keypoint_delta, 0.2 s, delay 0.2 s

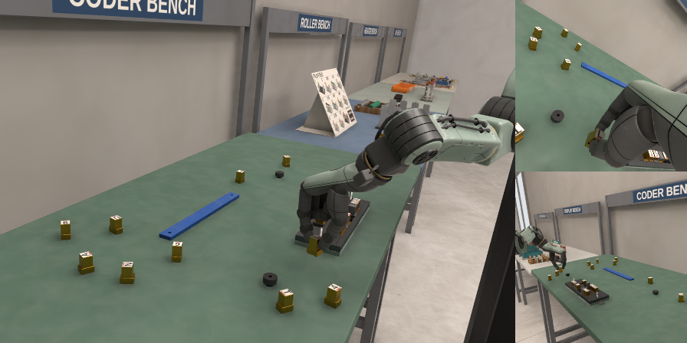R 144 376 801, -5 100 4, -69 -6 72, 4, tips 19 39 148, 21 71 150, 8 53 77, -13 50 69. Base. Camera 1323, 3 31 95, 100 -9 0

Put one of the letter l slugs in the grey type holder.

R515496587497500503499501492t501507498i501494498m500501499r500502498 B500500500
